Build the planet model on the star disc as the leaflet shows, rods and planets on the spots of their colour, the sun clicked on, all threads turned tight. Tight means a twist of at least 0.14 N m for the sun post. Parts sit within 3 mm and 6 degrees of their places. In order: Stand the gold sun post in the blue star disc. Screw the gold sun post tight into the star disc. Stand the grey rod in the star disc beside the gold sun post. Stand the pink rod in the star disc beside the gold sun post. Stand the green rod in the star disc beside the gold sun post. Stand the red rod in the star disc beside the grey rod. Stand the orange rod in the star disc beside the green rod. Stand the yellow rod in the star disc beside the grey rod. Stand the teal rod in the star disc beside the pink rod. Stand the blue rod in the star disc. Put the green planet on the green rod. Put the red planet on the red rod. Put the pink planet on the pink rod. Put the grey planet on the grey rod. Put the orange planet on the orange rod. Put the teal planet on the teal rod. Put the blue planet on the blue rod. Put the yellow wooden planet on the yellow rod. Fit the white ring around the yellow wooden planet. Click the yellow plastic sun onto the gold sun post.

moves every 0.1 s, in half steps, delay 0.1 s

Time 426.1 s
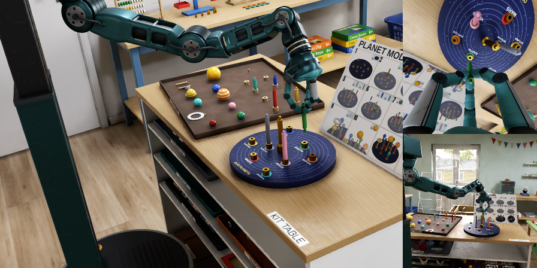C529 R552660563500600500455500589006t500490651i511506652m491505651e482616594

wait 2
R500500500
hold
Rt500517490i476485481
hold
R500502500
R498512498
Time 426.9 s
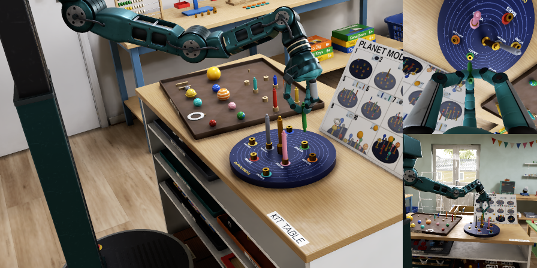C529 R552660563500600499455500589006t500490651i511506651m491505651e482616594

R497526495500500502500
R497534495
R499534496500500502500
R500528498
R500516500
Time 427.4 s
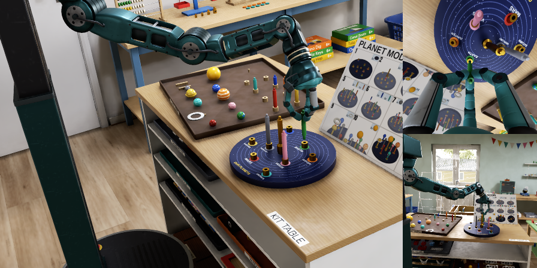C529 R552667562498600499455500589006t500490651i511506651m491505651e481617594

R500512500
R500514502
R500520502
R500524500t500518489i475484480m525486481
R498524500t500519489i474484480m526485480
